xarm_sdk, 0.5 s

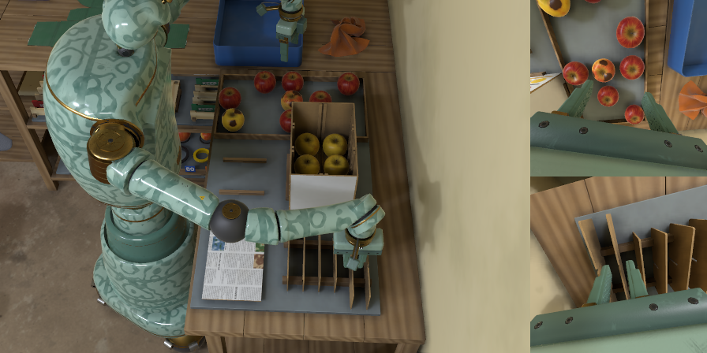R 633 -338 120, -1 0 -100, -100 -1 1, 24. L 458 329 222, -1 0 -100, 33 94 0, 76. Base. Camera 483 -1120 1454, -5 61 -79, 100 5 -2
right.set_servo_cartesian([632.9, -337.9, 119.8, 179.3, 0.2, -89.2])
right.set_gripper_position(187)
left.set_servo_cartesian([457.9, 328.5, 221.8, -179.7, -0.4, 160.6])
left.set_gripper_position(588)
base.move(0.0, 0.0, 0.0)

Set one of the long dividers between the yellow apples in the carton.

right.set_servo_cartesian([633.1, -338.1, 119.6, 179.3, 0.2, -89.2])
left.set_servo_cartesian([451.2, 348.1, 205.8, -179.7, 0.6, 156.8])
